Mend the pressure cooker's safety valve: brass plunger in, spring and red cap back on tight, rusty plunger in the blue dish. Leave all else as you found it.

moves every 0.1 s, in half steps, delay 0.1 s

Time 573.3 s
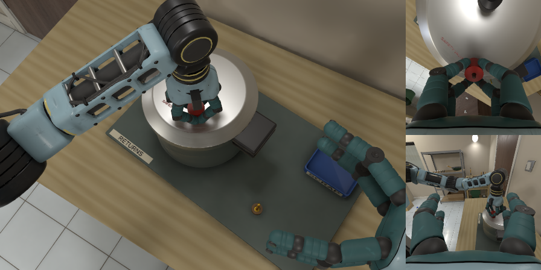C566 R522593277414507551551504586112t519434631i519566631m481566631r481434631e542637196 L489650329500600500598500519010t519515630i519488631m481498629r481504629e425612291

Lm500511494r500488494
Lt500490496
Lm500512493r500487493
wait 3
Lt500493498i500514494m500509495r500490495
Lt500498499i500505498m500503498r500497498
Lt500501500i500499500m500499500r500501500
Lt500503500i500497500m500497500r500503500
Lt500503500i500497500m500496500r500504500
Lm500497500
Li500498500m500497500r500504500
Lt500498500
Lt500496500
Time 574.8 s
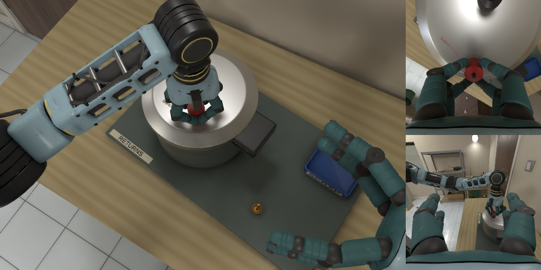C566 R522593277414507551551504586112t519434631i519566631m481566631r481434631e542637196 L489650329500600500598500519018t519517630i519483631m481493629r481509629e425612291

hold
Lr500501501
hold
Lt499502501i500505500m500499503r500499502
hold
Li500505500m500501502r500497501
Li500500499m500503500r500496500
Lt500497499i500506498m500504498r500496498
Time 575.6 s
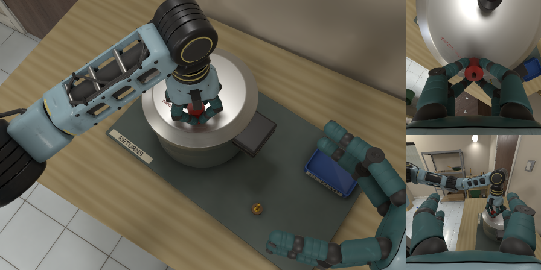C566 R522593277414507551551504586112t519434631i519566631m481566631r481434631e542637196 L489649329500600500598500519015t518517631i519486631m481494631r481508632e425612291

Lt500492497i500512495m500510495r500489494
Lt500488495i500519492m500516491r500483491
Lm500516491r500483491
Lm500513493r500486493
Li500518492m500511494r500489494
hold
